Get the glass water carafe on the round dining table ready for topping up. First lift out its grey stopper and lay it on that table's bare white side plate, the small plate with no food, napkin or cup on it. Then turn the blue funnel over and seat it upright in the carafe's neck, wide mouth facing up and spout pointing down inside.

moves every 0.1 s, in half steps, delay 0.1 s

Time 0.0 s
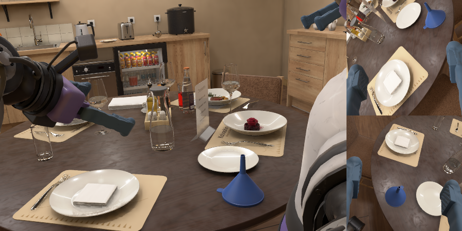C518 R576516443412547509512503599100e667558435 L472540382544546577568539438100e453575287

hold
R490506513499502497500
R472514531497506496500
R453520549498512495500
R441526565497516492500
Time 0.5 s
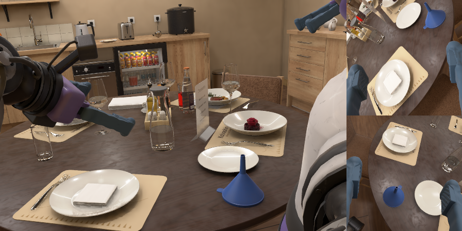C518 R571519449414550512517504599100e667555437 L472540382544546577568539438100e453575287

R435532573495516491500
R434532575497516492500
R434532575497518492500e471460548
R432530574497518492500
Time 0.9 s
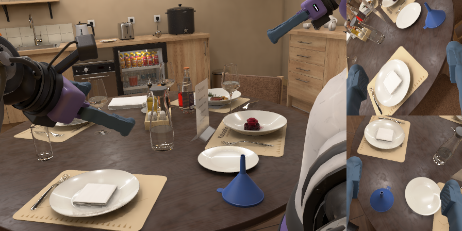C518 R556526466420556521529506596100e662545446 L472540382544546577568539438100e453575287

R431530576495518491500
R433532577495520491500
R434532575497520492500
R434530575497518492500
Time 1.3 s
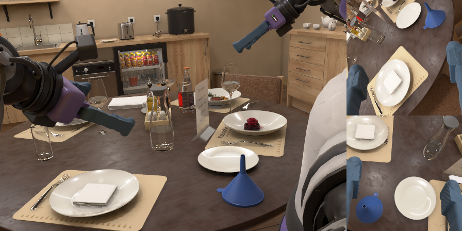C518 R541533482428563529542507591100e650539459 L472540382544546577568539438100e453575287

R434530575497518492500
R431530576497518492500
R431530576497520492500
R434530575495520491500
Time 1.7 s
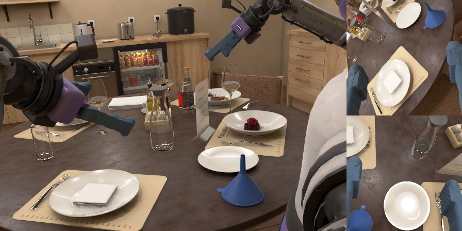C518 R526540499436569535553506584100e630543474 L472540382544546577568539438100e453575287

R434530575495518491500e401530542
R434532575497518492500e402522531
R432530574497518492500e403518523
R432530574498518490500e399514517
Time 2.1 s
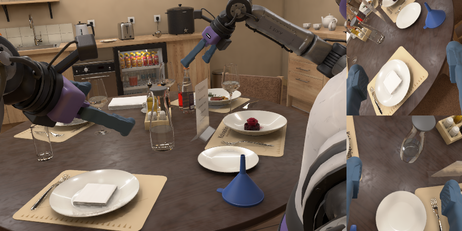C518 R512547516446574540564505577100e608548481 L472540382544546577568539438100e453575287

R434530575498520490500
R434530575497520492500
R432530574497518492500
R432530574497516492500
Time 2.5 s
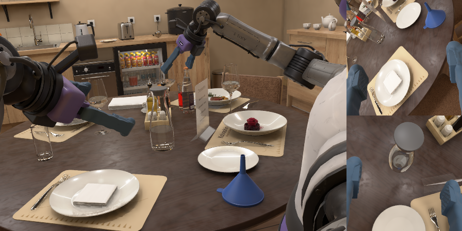C518 R497554532458579544574503567100e585549482 L472540382544546577568539438100e453575287

R441526565499516493500
R453520553501514494500
R471510535500508496500
R489502515500504500500
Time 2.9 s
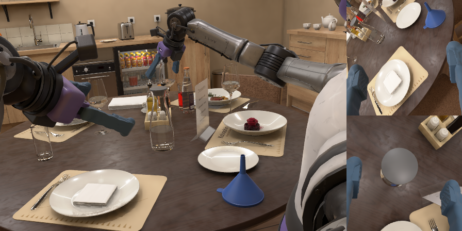C518 R486559544466582545580500560100e567545478 L472540382544546577568539438100e453575287

R498498504
hold
R500500500502500501497
R493512506
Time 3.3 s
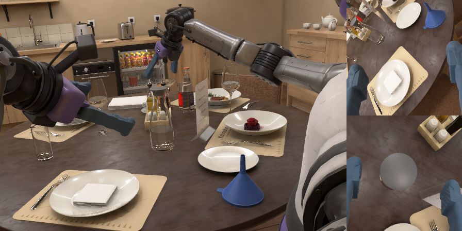C518 R486559544466582546580500560100e567545478 L472540382544546577568539438100e453575287

R485532513500500500490
R482550516
R487562514
R493556510
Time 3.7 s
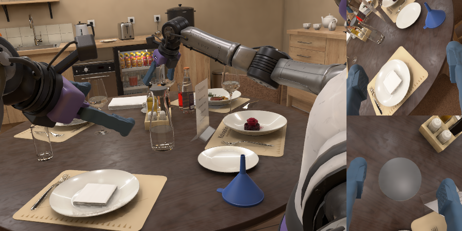C518 R483569547466582546580500560090e564548477 L472540382544546577568539438100e453575287

R496538505
R497522501
R500508500500500500497
hold
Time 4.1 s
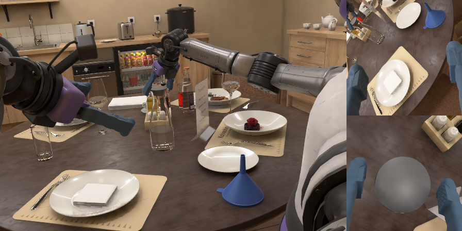C518 R482575548466582546580500560090e564551477 L472540382544546577568539438100e453575287

R500498500500500500472
hold
R500500500
hold
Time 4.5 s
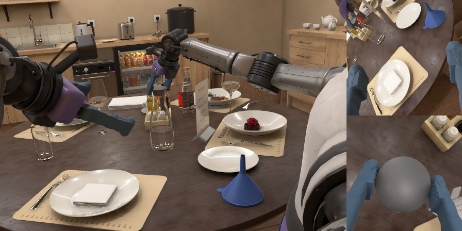C518 R482575548466582546580500560063e564550477 L472540382544546577568539438100e453575287

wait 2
R500482500 L517514515499498497500
R500460500 L538530533499498493500
R506440496 L553542547499498488500
R518434489500502500500 L562550556499496488500
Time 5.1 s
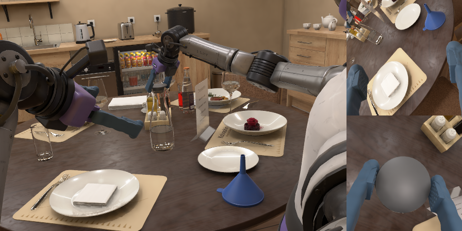C518 R483569548466582546580500560063e563547477 L477544387545545577570536439100e455579290

R544454472500504500500 L566552557499496488500
R568484454500506500500 L566552557499496488500
R582510448500508500500 L566552557497496488500
R583524444498508499500 L565552559497496488500
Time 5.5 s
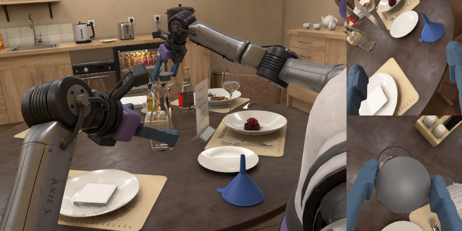C518 R494561540467581548582500557063e580550481 L492556400546542578575529440100e460587298

R580540447498508499500 L565554559500496487500e538542542
R576554450498506499500 L566554557500494487500e541544541
R570568453498506499500 L556546550499496488500e535534534
R564576457498506499500 L544536538497496492500e529524529
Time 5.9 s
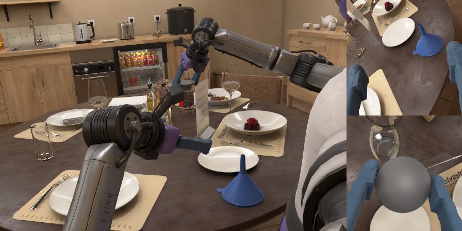C518 R513573527470581550586500551063e603554482 L508569414548538579579519442100e468596307

R559578459498504499500 L524520520
R559582459498504499500
R558582461497506501500 L499500502
R558580461497506501500
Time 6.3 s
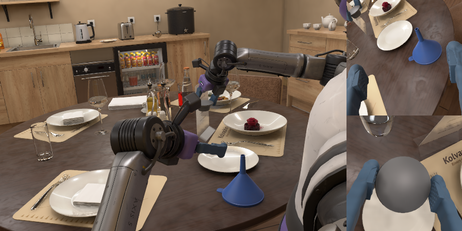C518 R526590518472581551588500548063e620551478 L511571417548538579580517443100e470597309

R558580461498506499500 L500500500
R555578462
R548566467498504499500
R539552474
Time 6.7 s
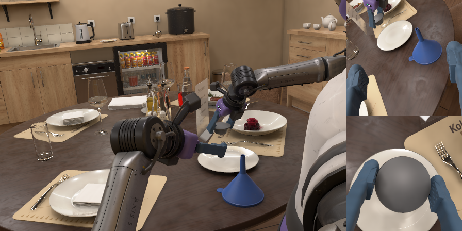C518 R537605511474581552589500545063e630545474 L511571417548538579580517443100e470597309

R522530486
hold
R500500500
hold
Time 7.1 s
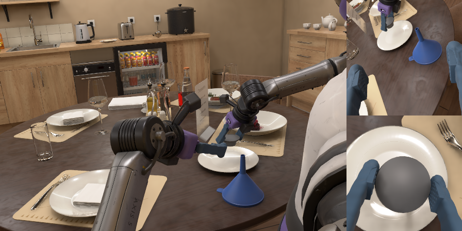C518 R541611508475582552590500544063e632544473 L511571417548538579580517443100e470597309

R500502500
R496518503
R492538503
R492552503
R495556502
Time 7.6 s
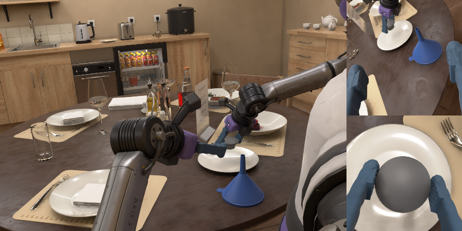C518 R540618509475582551590500544063e629547474 L511571417548538579580517443100e470597309

R496544503
R500532500
R500516500
R500508500500502500522
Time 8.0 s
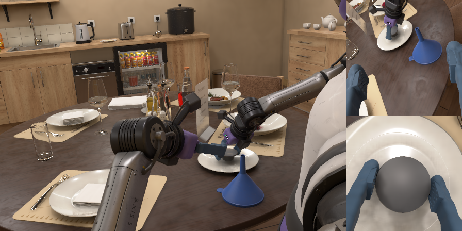C518 R539626509475582551590500544063e627550475 L511571417548538579580517443100e470597309

hold
hold
hold
hold
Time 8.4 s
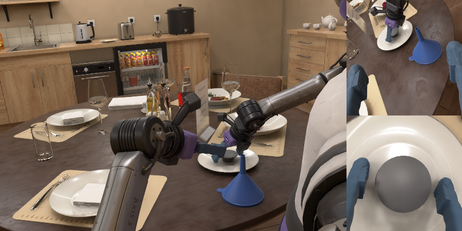C518 R539626509475582552590500543085e627551475 L511571417548538579580517443100e470597309

hold
R500478500 L515516516500500496500
R500454500 L533534533500498491500
R500434500 L551548548499496488500
R502422496500500500495 L560556557498494486500
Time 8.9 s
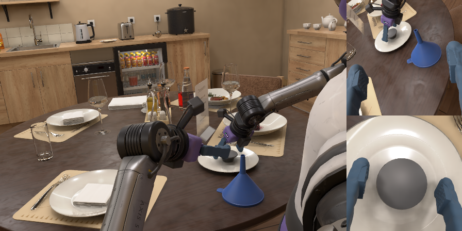C518 R539619509475582552590500543085e629547474 L516576421549536580582514444100e476601313

R505418489 L561560559498494486500
R509418480500500500489 L558560560498496486494
R513422473 L555564563499496488500
R514428469500500500496 L550566563499496493490e543510535
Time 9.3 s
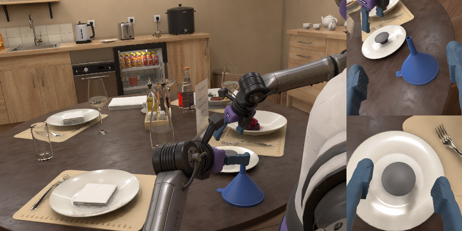C518 R541601506475582552590500543074e634541472 L529590435550532580584503446100e488607321

R513438473 L539558553500498496500e512490530
R512454479 L526544543499498497500e493476525
R506476487e509500495 L511524523e491482515
L504508506
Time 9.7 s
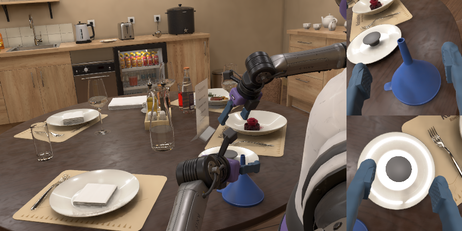C518 R544589500475582552590500543070e637538469 L537601446550531581585500448090e489604327

hold
hold
L507512514500500500479e497490512
L515526529500500500460e498482523
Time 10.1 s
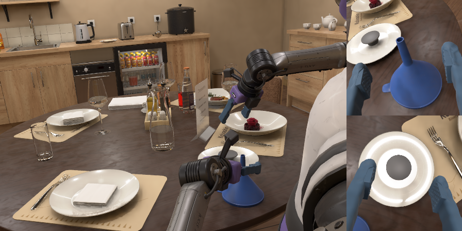C518 R544589500475582552590500543070e637539470 L538602446550531581585500448090e489603328

L522532539500500500460e504478533
L525530540500500500460e506474538
L521520536500500500481e509478533
L513510524e511488523
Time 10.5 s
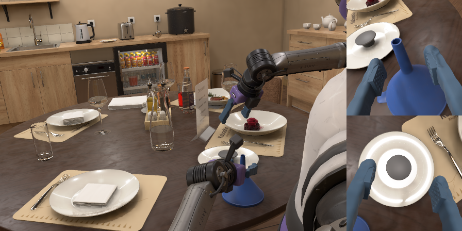C518 R543589500475582552590500543070e637539470 L543609455550531581585500448050e490598335

L506504511
L501502503
hold
L502500501500500500460
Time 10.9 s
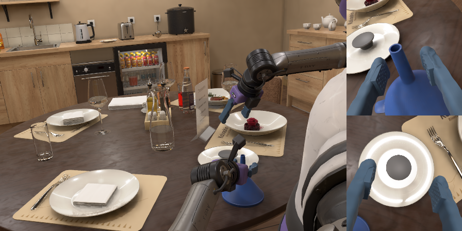C518 R543589500475582552590500543070e637539470 L544609457550531581585500448042e491598337

L500500500500500500460
L500500500500500500473
hold
hold
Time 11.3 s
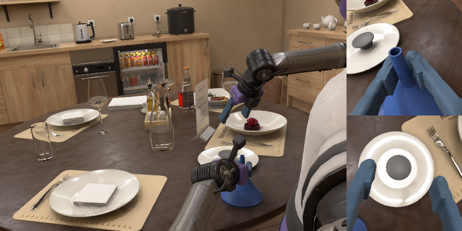C518 R543589500475582552590500543070e637539470 L544609457550531581585500448009e491598337

hold
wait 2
R494472493495498502500 L500474500505500498500
R487444485489498504500 L494448499511500494500
R481422475484500506500 L471434500516500490500
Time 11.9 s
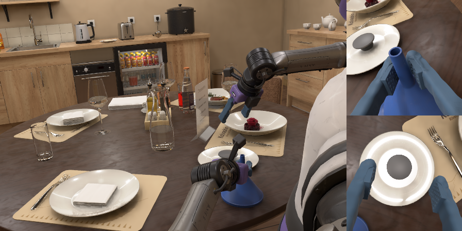C518 R543584499474583549590502544070e637539470 L544605457550528582585500448008e490597336

R476408471481500509500 L447430500522500486500
R474402470479498508500 L429436500522500486500
R472400469479498508500 L421442499524500487500
R470404466478500510500 L419448500525500485500
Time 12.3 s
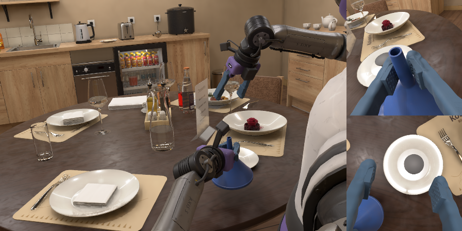C518 R537564493468587537589514543070e628544475 L531591457552511585585500448008e486598332

R466408460475500511500 L419450500525500485500
R460416448473498511500 L419448500524500487500e509508500
R452428438470498512500e412496523 L417448499522500486500e494492504
R444448430468500512500e427486515 L417446499522500486500e499490511
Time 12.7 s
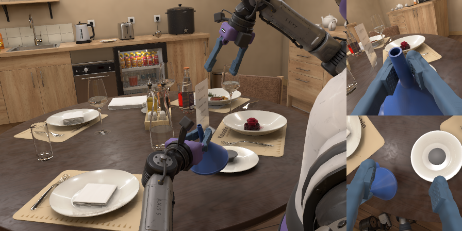C518 R529544482460590518586530540070e609546481 L513580457552490585585500448008e488600332

R439466423467500513497 L421448499524500487500e509490518
R436482419466498515500 L432456499521498488500
R439496423466498515475 L447468500511500485500
R450516441470498512500 L471482500489510466500
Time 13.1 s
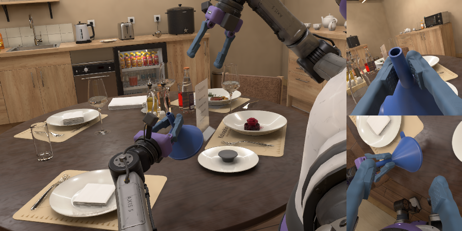C518 R514537463450586493582550529051e597546482 L495569457550470581585498447008e489597335

R463530465478498510500 L493494501468522441500
R480522486488498507500 L501500503454528423500
R495508497 L500500500448532416500
L501500498447532416500
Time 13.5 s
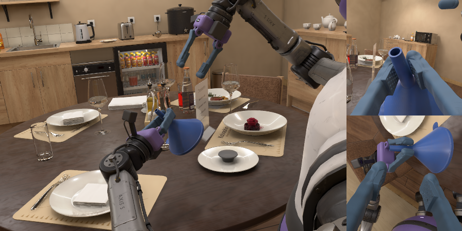C518 R509542459446582483579557524045e597549482 L494568457550469581563448442008e486595335

L500502500448532414500
L500500500448532414500
L500500500446534413500
L500500500446534413500
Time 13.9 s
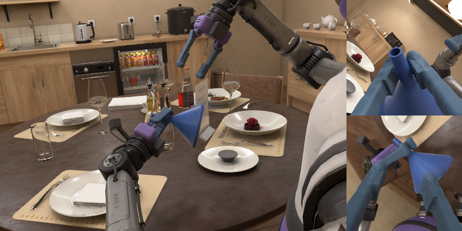C518 R509542459446582483579557524045e597549482 L494568457550469581490405470008e481592333

L500500500448534414500
L500500500448534414500
L500500500446532413500
L500500500446532413500
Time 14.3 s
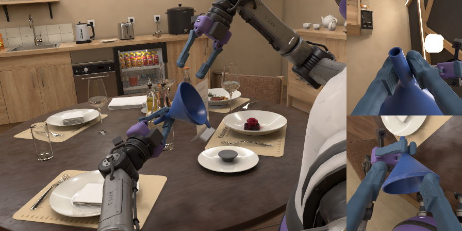C518 R509542459446582483579557524045e597549482 L494568457550469581435424511008e477588333

L500500500448534414500
L500500500451532420500
L500500500459526432500
L500500500477514460500
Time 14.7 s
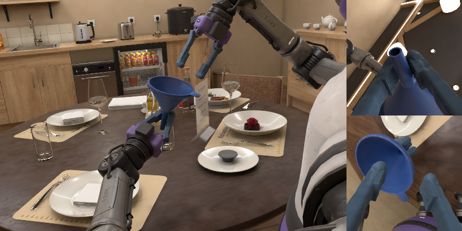C518 R509542459446582483579557524045e598549482 L494568457550469581413487548008e474584332

L500500500493504488500
L500500500498502499500
hold
hold
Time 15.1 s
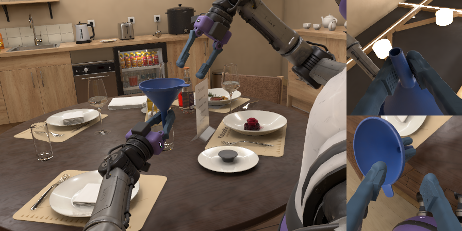C518 R509542459446582483579557524045e597549482 L494568457550469581415500552008e473583332

R490516498
R478532494500500500493
R473538492
R475538493500500500487
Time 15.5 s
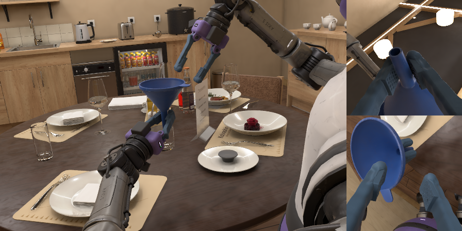C518 R506546458446582483579557524045e596551482 L494568457550469581415500552008e473583332

R479532493
R485522495
R493510497
hold
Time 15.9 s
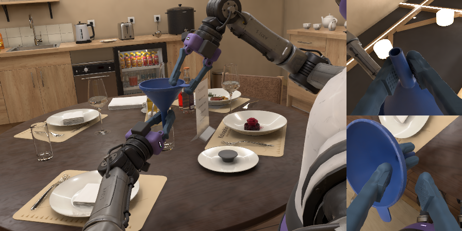C518 R502552457446582483579557525032e595553482 L494568457550469581415500552008e473583332

R500500500
R502500501500500500468
hold
R500500500
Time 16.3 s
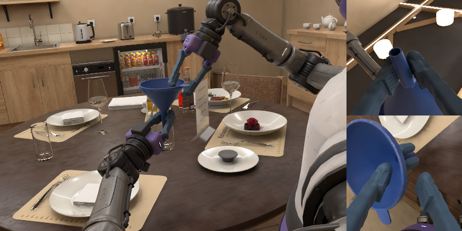C518 R502552457446582483579557525026e595553482 L494568457550469581415500552008e473583332

hold
hold
hold
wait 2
L500500500500500500537
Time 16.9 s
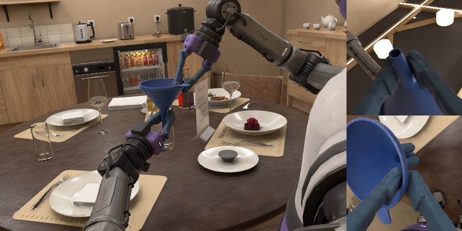C518 R502552457446582483579557525003e595553482 L494568457550469581415500553008e473583332

hold
hold
hold
hold
